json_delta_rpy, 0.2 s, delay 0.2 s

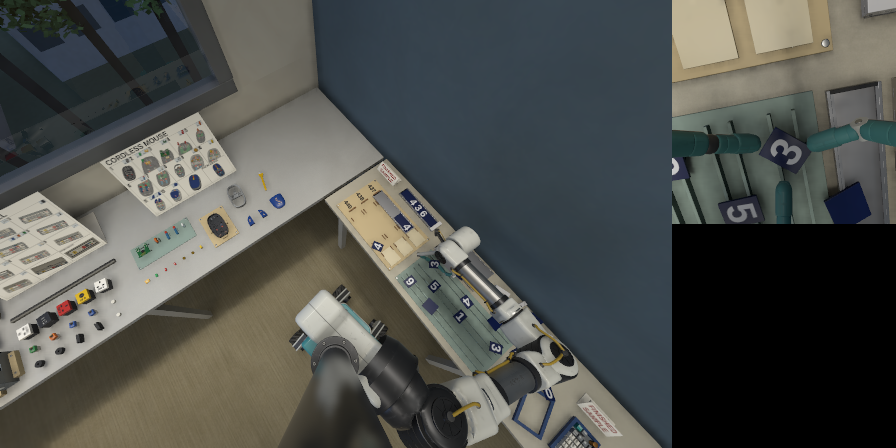R 496 -81 14, 0 0 -100, 63 -78 0, 45, tips 0 -29 167, 25 15 167, -25 14 167. Base. Camera 20 32 1145, 26 25 -93, 69 -72 0

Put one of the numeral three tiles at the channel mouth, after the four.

{"arm": {"position": {"x": -0.7, "y": -1.2, "z": -1.6}}}
